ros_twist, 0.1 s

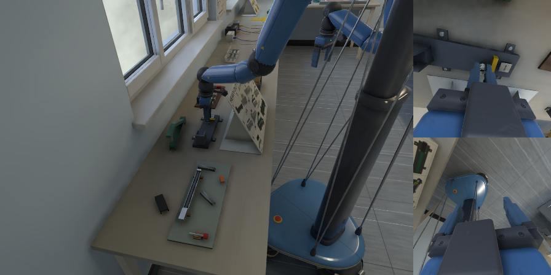R 260 -240 1010, 0 0 -100, 0 -100 0, 94. L 494 286 804, 0 0 -100, 65 -76 0, 15. Base. Camera -397 892 1501, 66 -44 -61, -59 -81 -6

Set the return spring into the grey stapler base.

right_twist: {linear: {x: 0.000, y: 0.000, z: 0.000}, angular: {x: 0.00, y: 0.00, z: 0.00}}
right_gripper: {position: 0.094}
left_twist: {linear: {x: 0.000, y: 0.000, z: 0.000}, angular: {x: 0.00, y: 0.00, z: 0.00}}
left_gripper: {position: 0.010}
cmd_vel: {linear: {x: 0.000, y: 0.000}, angular: {z: 0.00}}
